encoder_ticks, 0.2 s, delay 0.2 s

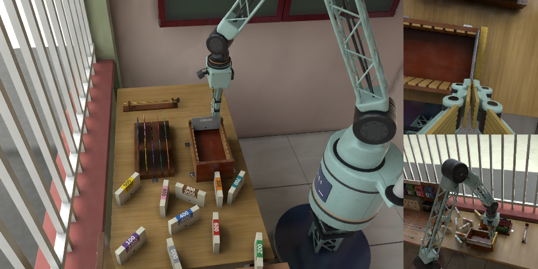R joints 29 26 124 0 30 -30, 552 -290 161, 0 0 -100, 1 -100 0, 1. Torso joints 91. Base. Camera 798 876 1156, -12 -71 -69, -99 14 2
2380,2341,3462,2053,2388,1708,1,91,0,0,2048

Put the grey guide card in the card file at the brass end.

2379,2356,3472,2056,2359,1705,0,91,0,0,2048
